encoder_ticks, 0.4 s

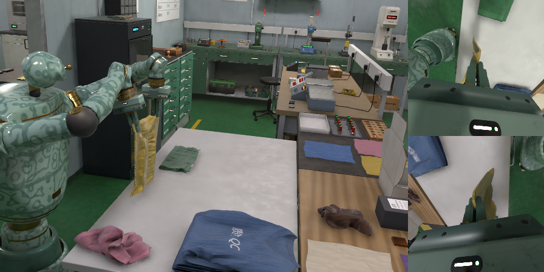R joints 116 -4 -71 86 140 -139 52, 454 81 1112, 29 0 -96, -96 -1 -29, 3. L joints 132 57 -93 103 164 -137 12, 459 296 1111, 0 0 -100, 100 0 0, 4. Torso joints 249. Base. Camera 974 -1239 1599, -18 92 -34, 98 21 5
3373,2004,1238,3031,3641,464,2642,3,3545,2693,993,3225,3914,486,2186,4,249,0,0,2048

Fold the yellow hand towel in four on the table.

3345,2016,1234,3050,3613,471,2634,0,3510,2692,1006,3233,3875,511,2172,1,249,0,0,2048
